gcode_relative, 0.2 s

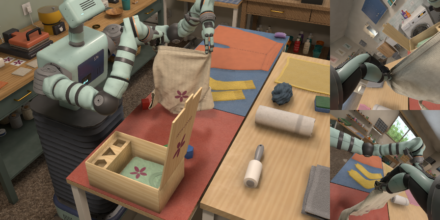R 419 71 362, -3 29 -96, 37 89 25, 0, tips 13 33 105, 19 40 105, 3 38 105. L 610 137 362, 14 -21 -97, -56 79 -26, 0, tips 12 -33 105, 18 -44 106, 3 -41 104. Base. Camera 1076 -1083 1004, -39 71 -58, 89 46 -3

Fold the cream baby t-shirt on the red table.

T1 G91 G1 X0.4 Y-8.7 Z-0.1 A-0.1 B-0.2 C1.2 S0.4
T2 G91 G1 X-2.7 Y0.0 Z-0.1 A0.0 B-0.1 C0.8 S0.0
